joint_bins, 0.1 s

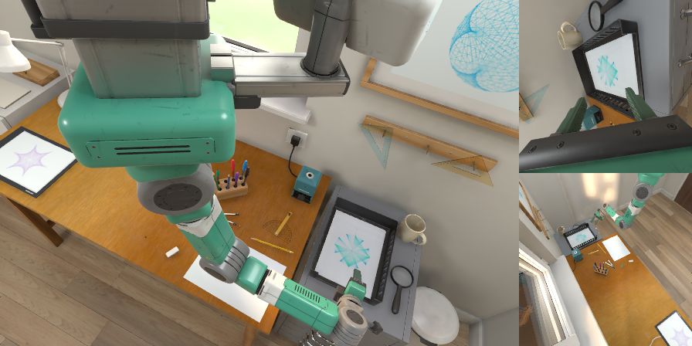R joints -7 8 41 82 47 -87 -3, 468 -57 882, 46 64 -61, -33 -52 -79, 70. Torso joints 428. Base. Camera 65 -325 1826, 14 60 -79, 99 -12 8

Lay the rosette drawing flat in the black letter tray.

done
